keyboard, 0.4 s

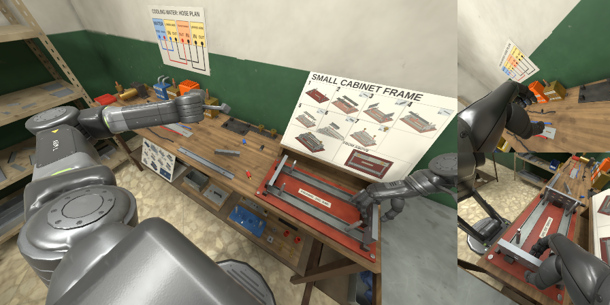R 475 511 196, 0 93 -38, -86 19 48, 32, tips 15 23 124, 24 70 125, 6 70 125, -10 41 64, -22 40 57. L -118 337 566, -11 86 50, 2 51 -86, 45, tips 15 -17 124, 21 -76 126, 4 -77 125, -12 -77 122, -28 -79 109. Base. Head 34 46. Camera 579, -1 72 69, 100 1 0

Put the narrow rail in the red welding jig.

R> a6 r18 w4 ring 0 0 1 little 1 0 1
